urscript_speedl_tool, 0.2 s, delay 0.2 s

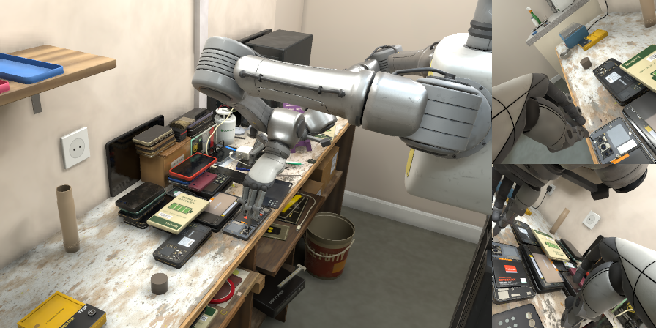R 73 622 1165, -40 91 -14, -86 -42 -29, 12, tips 16 31 122, 18 71 124, 7 47 80, -11 44 71. L 47 630 964, -9 99 -8, 44 11 89, 0, tips 17 -43 133, 26 -59 136, 6 -60 135, -11 -72 132. Camera 710, 2 46 89, 100 -5 0

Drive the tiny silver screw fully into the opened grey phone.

speedl(in_tool([0.000, 0.000, 0.000, 0.00, 0.00, 0.00]), a=5) # right
rq_move(226) # right
set_thumb([0.000, 0.000, 0.000]) # right
set_index([0.000, 0.000, 0.000]) # right
set_middle([0.000, 0.000, 0.000]) # right
set_ring([0.000, 0.000, 0.000]) # right
speedl(in_tool([-0.002, 0.001, -0.012, 0.04, -0.08, -0.54]), a=5) # left
rq_move(255) # left
set_thumb([0.000, 0.000, 0.000]) # left
set_index([0.000, 0.000, 0.000]) # left
set_middle([0.000, 0.000, 0.000]) # left
set_ring([0.000, 0.000, 0.000]) # left
